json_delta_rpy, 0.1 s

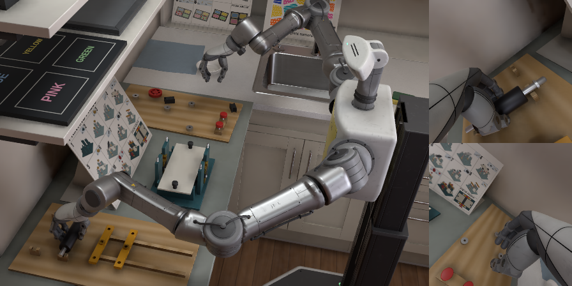R 569 -299 211, -1 0 -100, 100 1 -1, 28, tips 15 28 134, 24 73 135, 7 73 135, -11 73 131. L 838 422 40, 0 0 -100, -100 2 0, 27, tips 15 -30 134, 25 -72 135, 6 -73 135, -12 -74 131. Base. Camera 282 1447 1235, 12 -79 -60, -98 -19 6

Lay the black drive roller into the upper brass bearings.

{"left": {"position": {"x": -2.2, "y": -3.2, "z": 20.6}, "rotation": {"roll": -0.1, "pitch": 0.2, "yaw": -0.6}, "grip": 0.11}}
